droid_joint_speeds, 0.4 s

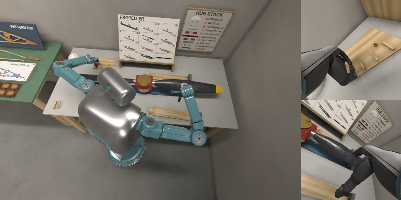R joints 77 69 -39 126 79 -90 35, 451 -289 294, 0 0 -100, 97 26 0, 96, tips 15 -22 118, 21 115 118, 4 117 120. L joints 104 93 -123 91 54 -35 57, 428 623 35, 0 1 -100, -83 -55 -1, 2, tips 18 -34 106, 18 -58 107, 7 -45 63. Torso joints 275. Base. Camera -155 -367 1199, 42 23 -88, 55 -83 4

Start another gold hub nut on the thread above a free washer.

[0.00, 0.00, 0.00, 0.00, 0.00, 0.00, 0.00, 0.00, 0.000, 0.000, 0.000, 0.000, 0.000, 0.000, 0.000, 0.000, 0.000, 0.07, -0.05, 0.26, 0.56, -0.18, -0.59, 0.30, 1.00, 0.000, 0.000, 0.000, 0.000, 0.000, 0.000, 0.000, 0.000, 0.000, 0.000, 0.000, 0.000, 0.000]
